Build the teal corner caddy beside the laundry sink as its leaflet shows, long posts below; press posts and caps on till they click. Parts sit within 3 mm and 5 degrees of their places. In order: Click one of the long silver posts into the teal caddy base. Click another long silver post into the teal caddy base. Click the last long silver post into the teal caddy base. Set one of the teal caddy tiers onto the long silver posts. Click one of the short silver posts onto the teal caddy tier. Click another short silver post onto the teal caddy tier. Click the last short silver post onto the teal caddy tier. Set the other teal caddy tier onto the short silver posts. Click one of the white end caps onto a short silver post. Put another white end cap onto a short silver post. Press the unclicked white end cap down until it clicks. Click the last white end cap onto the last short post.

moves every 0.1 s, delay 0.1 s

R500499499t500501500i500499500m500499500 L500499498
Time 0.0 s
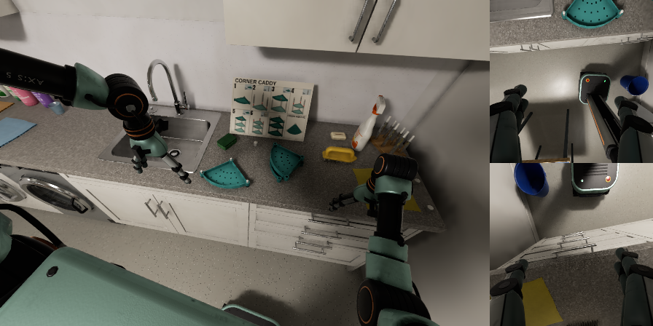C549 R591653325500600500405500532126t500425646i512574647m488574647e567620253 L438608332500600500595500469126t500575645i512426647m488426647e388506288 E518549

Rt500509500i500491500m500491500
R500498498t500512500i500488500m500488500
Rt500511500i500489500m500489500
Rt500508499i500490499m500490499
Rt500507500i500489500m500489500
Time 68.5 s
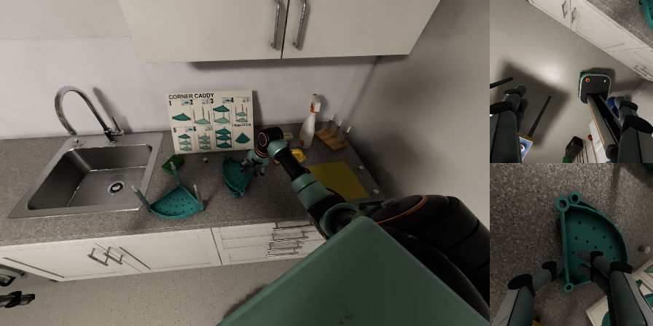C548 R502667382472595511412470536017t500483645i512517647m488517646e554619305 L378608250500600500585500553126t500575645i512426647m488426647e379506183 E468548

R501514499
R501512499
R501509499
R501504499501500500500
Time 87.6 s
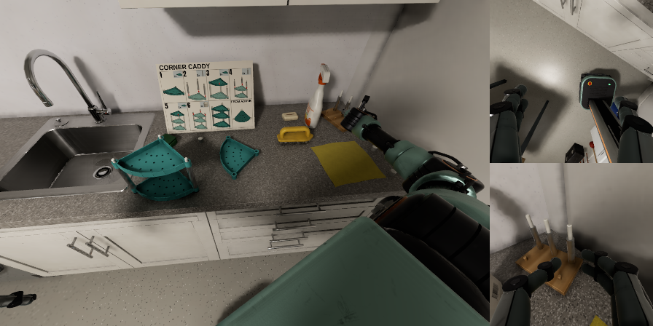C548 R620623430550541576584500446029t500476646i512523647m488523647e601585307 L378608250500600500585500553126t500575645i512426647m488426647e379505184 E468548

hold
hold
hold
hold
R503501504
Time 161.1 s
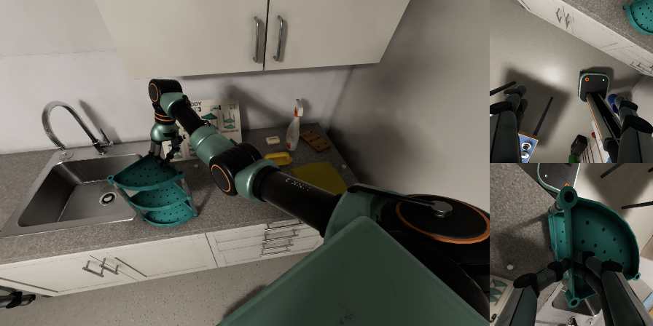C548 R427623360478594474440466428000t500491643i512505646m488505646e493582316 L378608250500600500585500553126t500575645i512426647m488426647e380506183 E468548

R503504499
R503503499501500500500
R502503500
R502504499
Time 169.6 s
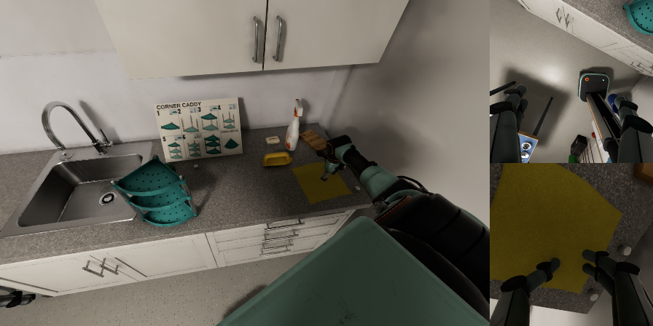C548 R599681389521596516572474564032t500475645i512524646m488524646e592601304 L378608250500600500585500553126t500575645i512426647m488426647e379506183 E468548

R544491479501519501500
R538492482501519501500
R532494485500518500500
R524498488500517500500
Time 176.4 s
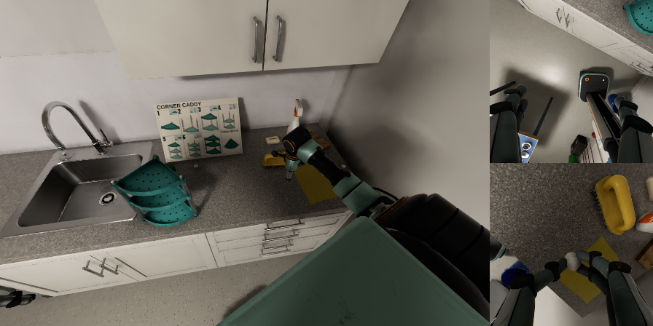C548 R541659377510597523530475592010t500487644i512515646m488514646e581613299 L378608250500600500585500553126t500575645i512426647m488426647e379506183 E468548

R450481496500481500500
R451481496500482500500
R450481496500482501500
R452481496500482501500
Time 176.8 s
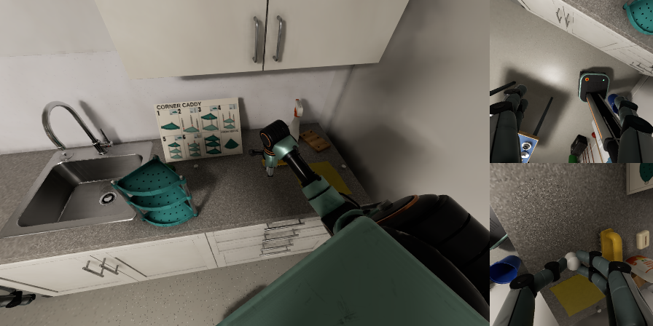C548 R519651376504597524502476597010t500487644i512515646m488514646e560621300 L378608250500600500585500553126t500575645i512426647m488426647e379506183 E468548

R452481496500482500500
R452481496500483500500
R451480497500483501500
R452481497501484501500
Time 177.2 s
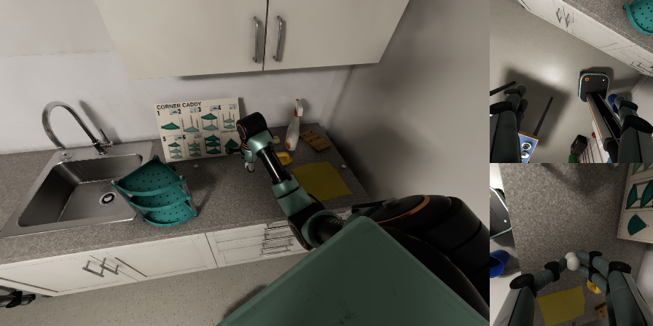C548 R497643375496597524476476594010t500487644i512515646m488514646e537622301 L378608250500600500585500553126t500575645i512426647m488426647e379506183 E468548

R451480496501484501500
R452481496500485501500
R451480496500485501500
R452481497500485501500t500523488i500479490
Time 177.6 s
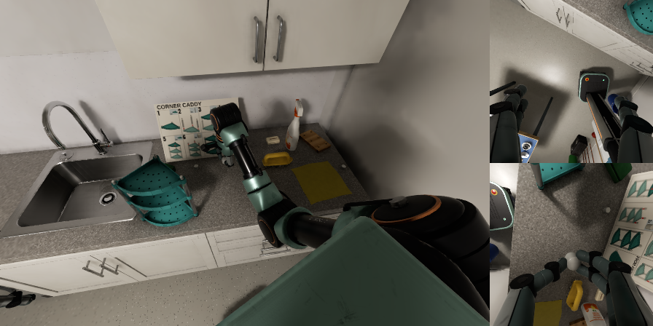C548 R474635373490597523454475585010t500487644i512515646m488514646e517617301 L378608250500600500585500553126t500575645i512426647m488426647e380506183 E468548

R451481497500485501500
R452482497501486501500
R452481497501485501500
R452482497500484501500
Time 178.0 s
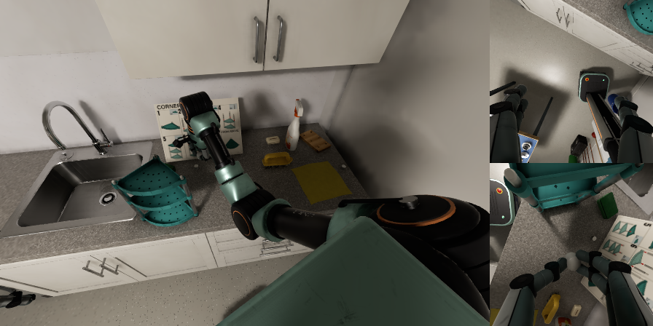C548 R452627372484597520436475573010t500487644i512514646m488514646e502607302 L378608250500600500585500553126t500575645i512426647m488426647e380506183 E468548

R452482497500484502500
R453484497500484502500
R453485497500483502500
R460489497500483501500
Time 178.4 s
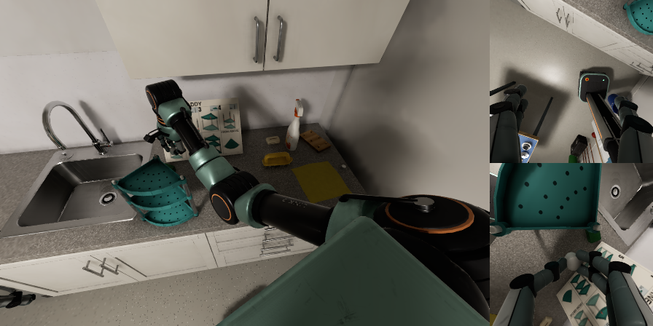C548 R430620371479597515421474555010t500487644i512514646m488514646e491592306 L378608250500600500585500553126t500575645i512426647m488426647e380506183 E468548

R469494498501483501500
R482502499501487502500
R493509499500492502500
R501510500500496501500
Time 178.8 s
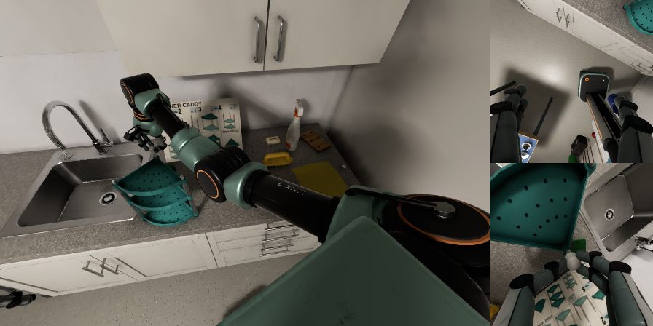C548 R415618370475596510410473534010t500487644i512514646m488514646e486578310 L378608250500600500585500553126t500575645i512426647m488426647e380506183 E468548

hold
R503501499
R502499499
hold
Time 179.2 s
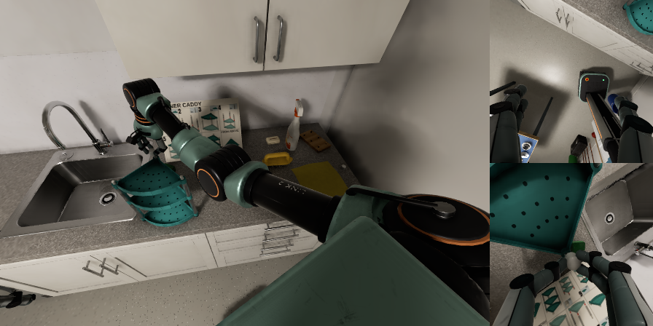C548 R414621370474596509409473531010t500487644i512514646m488514646e486579310 L378608250500600500585500553126t500575645i512426647m488426647e380506183 E468548

hold
hold
hold
R505499500
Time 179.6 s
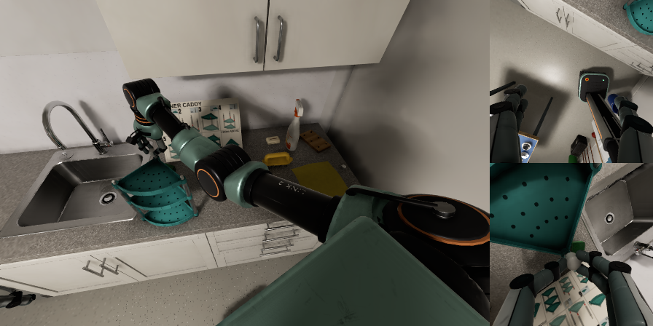C548 R414621370474596509409473531010t500487644i512514646m488514646e486578311 L378608250500600500585500553126t500575645i512426647m488426647e380506183 E468548

hold
hold
hold
R502499499
R503500499501500500500
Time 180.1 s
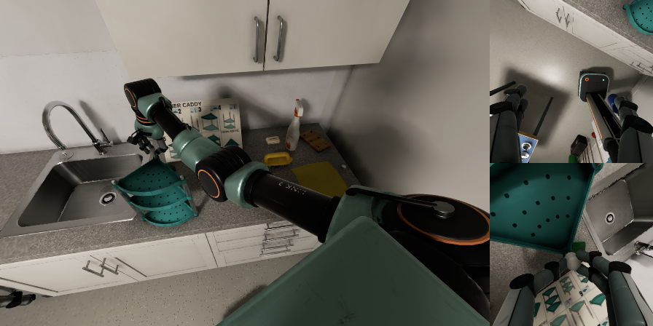C548 R415621371474596509409473531010t500487644i512514646m488514646e487579311 L378608250500600500585500553126t500575645i512426647m488426647e380506183 E468548

R503501499502500500500
R503502499
R502504499
R502504500
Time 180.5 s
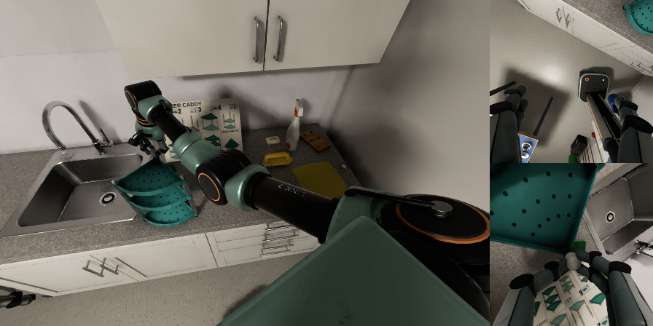C548 R415622371474596511409472531010t500487644i512514646m488514646e487581310 L378608250500600500585500553126t500575645i512426647m488426647e380506183 E468548

R502504499
R502504499
R502504499
R503504499
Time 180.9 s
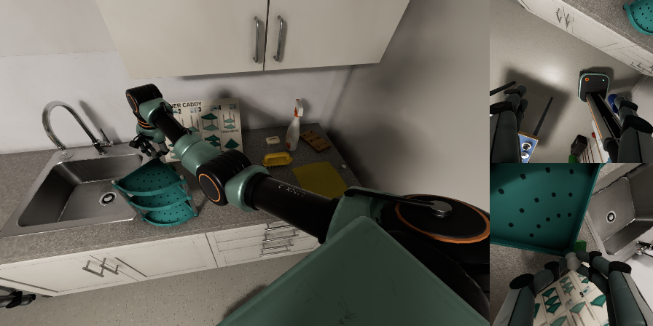C548 R415624371474596510409472531010t500487644i512514646m488514646e487581310 L378608250500600500585500553126t500575645i512426647m488426647e380506183 E468548

R503504499
R502504499
R502506499
R503508499
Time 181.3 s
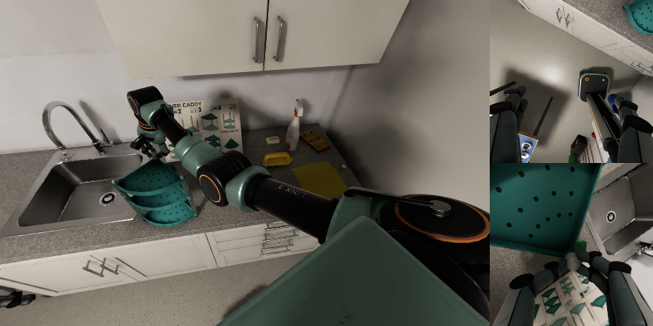C548 R415625371474596511409472531010t500487644i512514646m488514646e487582310 L378608250500600500585500553126t500575645i512426647m488426647e380506183 E468548

R503510499
R502512499
R502514499
R503516499
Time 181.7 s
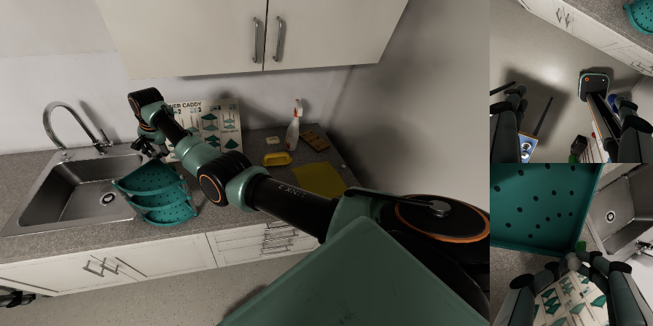C548 R414626372473596512409471530010t500488643i512515646m488515646e486582310 L378608250500600500585500553126t500575645i512426647m488426647e379506184 E468548

R503518499
R500500501500500500500
hold
Rt500523488i500479491
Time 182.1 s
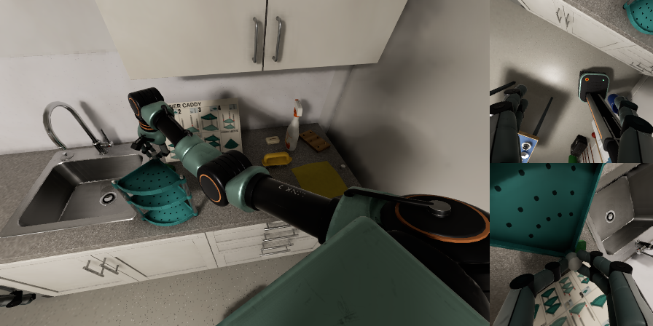C548 R414626372473596512409471530010t500488643i512515646m488515646e487582310 L378608250500600500585500553126t500575645i512426647m488426647e380506184 E468548

hold
hold
hold
hold
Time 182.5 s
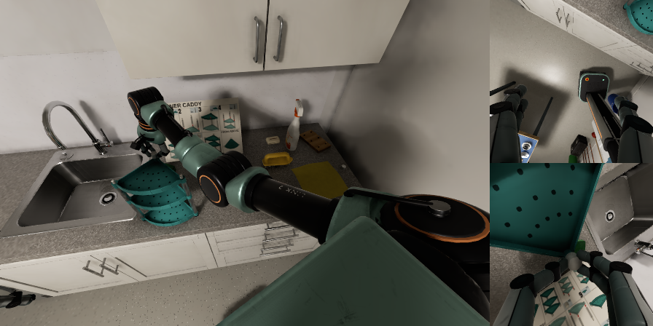C548 R414626371473596512409471530010t500488643i512516646m488515646e487582310 L378608250500600500585500553126t500575645i512426647m488426647e380506183 E468548

R502501500t500512494i500489496m500490496
R501500500t500501500i500499500m500499500
R501499500t500499500i500501500m500501500
Rt500498500i500503500m500503500
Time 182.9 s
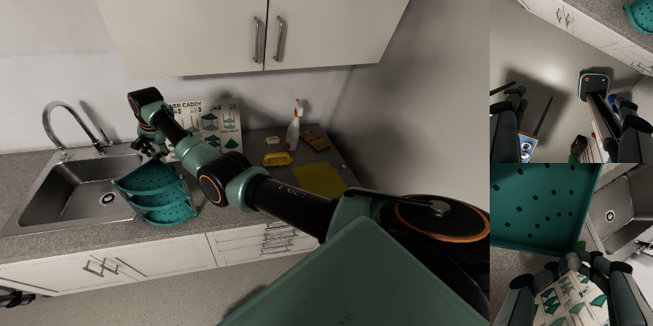C548 R414626371473596512409471530012t500487643i512517646m488516646e487582310 L378608250500600500585500553126t500575645i512426647m488426647e380506183 E468548

Rt500497500i500503500m500503500 L502499499
Rt500492501i500506500m500506500
Rt500489501i500507500m500507500
Rt500488502i500504500m500505500
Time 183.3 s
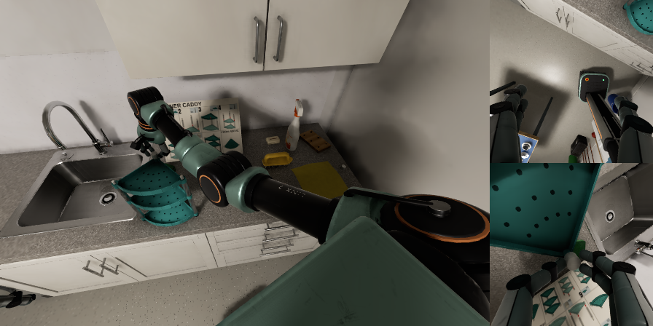C548 R414625371473596512409471530020t500483643i512521646m488520646e487582310 L378608250500600500585500553126t500575645i512426647m488426647e380506183 E468548

Rt500492501
Rt500498501
R504493498
R508482496
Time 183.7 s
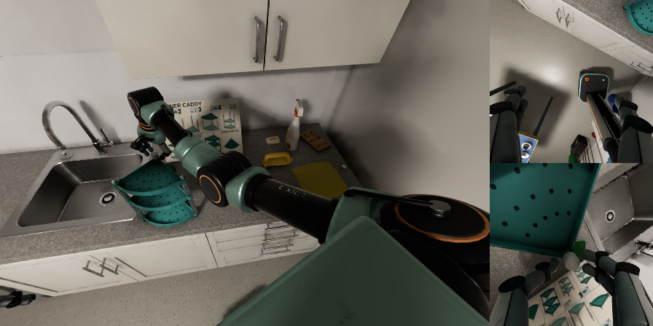C548 R415626371473596512409471530033t500474645i512524646m488524646e487582309 L378608250500600500585500553126t500575645i512426647m488426647e380506183 E468548

R517478497500500499500
R531483501501501497500
R543493505502502497500
R548503507502501497500
